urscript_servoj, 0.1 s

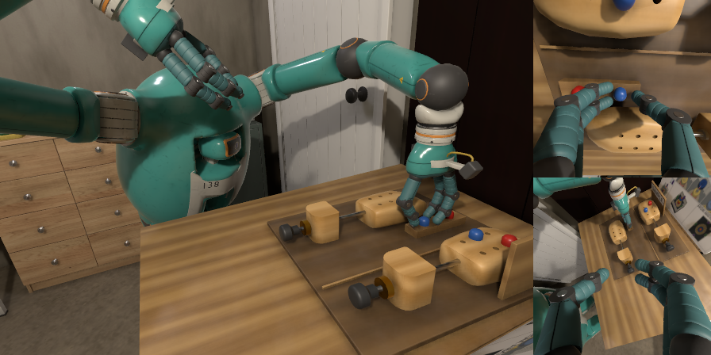R joints 118 102 -53 115 -48 70 -81, 449 -191 1130, 29 63 -72, 70 -65 -28, 36, tips 0 -27 146, 12 26 147, -12 26 146. L joints 129 36 -105 55 -62 78 -78, 646 81 863, 0 0 -100, -47 -88 0, 25, tips 0 22 145, 12 -20 147, -12 -21 147. Torso joints 371. Base. Camera 789 -464 1160, -66 65 -37, 72 69 -8
servoj([2.0551, 1.7805, -0.9330, 2.0103, -0.8437, 1.2193, -1.4205]) # right
rq_move(183) # right
set_thumb([0.000, -0.027, 0.146]) # right
set_index([0.012, 0.026, 0.147]) # right
set_middle([-0.012, 0.026, 0.146]) # right
servoj([2.2594, 0.6339, -1.8400, 0.9588, -1.0810, 1.3638, -1.3540]) # left
rq_move(204) # left
set_thumb([0.000, 0.022, 0.145]) # left
set_index([0.012, -0.020, 0.147]) # left
set_middle([-0.012, -0.021, 0.147]) # left
set_torso([0.371])
set_base([0.000, 0.000, 0.0000])

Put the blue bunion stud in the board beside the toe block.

rq_move(184) # right
set_index([0.012, 0.025, 0.147]) # right
set_middle([-0.012, 0.025, 0.146]) # right
servoj([2.2555, 0.6321, -1.8401, 0.9570, -1.0827, 1.3602, -1.3550]) # left
rq_move(203) # left
set_thumb([0.000, 0.022, 0.146]) # left
set_index([0.012, -0.021, 0.147]) # left
set_middle([-0.012, -0.021, 0.146]) # left
